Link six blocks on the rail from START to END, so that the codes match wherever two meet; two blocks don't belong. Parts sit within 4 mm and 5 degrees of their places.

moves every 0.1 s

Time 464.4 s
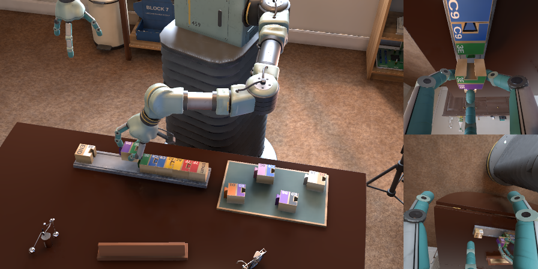C544 R397744618500600500585500448142t500418647i571541647m429541647e378711681 L446788535453588509526523406047t500534646i529483646m476486646e544736538

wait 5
L502499500
L502500500i486516493m506505498
L503502500
L502503501
L502503501
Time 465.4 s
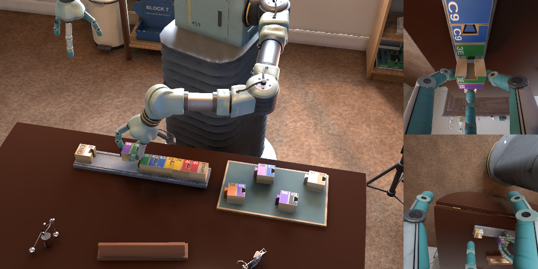C544 R397744618500600500585500448142t500418647i571541647m429541647e378711681 L446789535453588509526523406047t500534646i529483646m476486646e544737538

L502503501
L502502500m505504498
L502502500
L503501500
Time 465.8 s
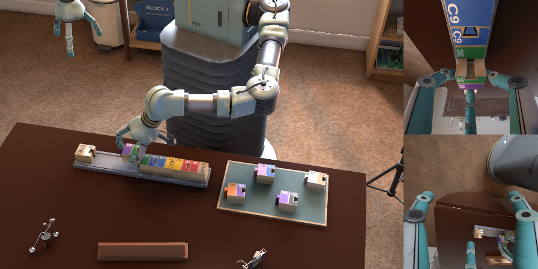C544 R397744618500600500585500448142t500418647i571541647m429541647e378711681 L446790535453588509526523406047t500534646i529483646m476486646e544738538

L503502500
L503504501t500487496i487515494m504504498
L502506501
L502510501
